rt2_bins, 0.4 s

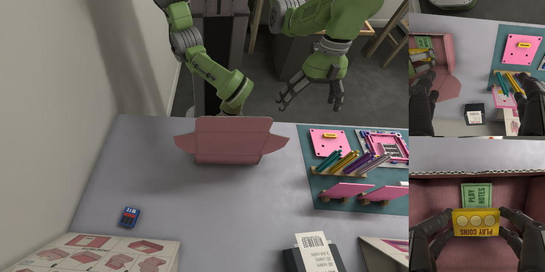R 489 -3 53, -1 0 -100, 6 100 0, 70, tips 18 -45 147, 18 42 147, -18 42 147, -18 -44 147. L 489 212 238, 17 -1 -98, 5 100 0, 126, tips 18 74 147, 18 -74 147, -18 -74 146, -18 74 147. Base. Camera 864 -86 661, -55 1 -84, 3 100 -1

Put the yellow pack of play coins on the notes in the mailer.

0 128 128 113 128 128 128 141 128 123 128 128 141 130 128 141 130 128 113 130 128 128 128 128 128 128 0 128 128 128 128 128 128 128 128 128 128 128 128 128 128 128
